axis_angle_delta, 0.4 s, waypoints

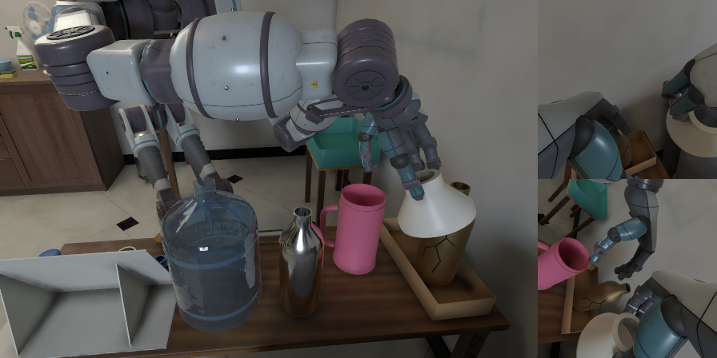R 949 107 416, 45 17 -88, -35 94 0, 55, tips 21 19 153, 30 95 155, 6 94 154. L 835 192 374, 36 -24 -90, -57 -82 -1, 70, tips 22 -12 153, 30 -103 155, 6 -103 154. Camera 1177 -389 696, -70 51 -50, 60 80 -2

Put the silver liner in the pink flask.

right position: 0.0 0.0 0.1; rotation: 0.15 -0.96 -0.24 0.1; gripper: 4.0; thumb: 0.1 2.5 -0.4; index: -0.1 -1.7 -0.3; middle: 0.1 -0.8 -0.2
left position: -7.5 -14.2 -1.0; rotation: -0.06 -0.05 -1.00 21.9; gripper: 7.0; thumb: 0.0 0.0 0.0; index: 0.0 0.0 0.0; middle: 0.0 0.1 0.0
